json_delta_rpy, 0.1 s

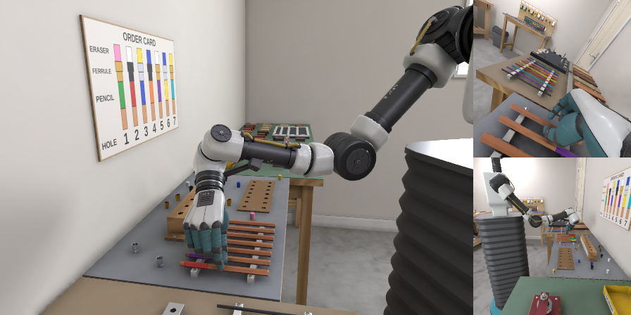R 537 -97 911, -12 27 -96, 37 90 21, 6, tips 15 32 124, 16 62 126, 6 44 75, -10 40 66, -21 39 60. Base. Camera 612 414 1254, -20 -95 -26, -98 21 -1

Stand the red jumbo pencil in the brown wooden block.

{"arm": {"position": {"x": -0.1, "y": 0.3, "z": -1.2}}}
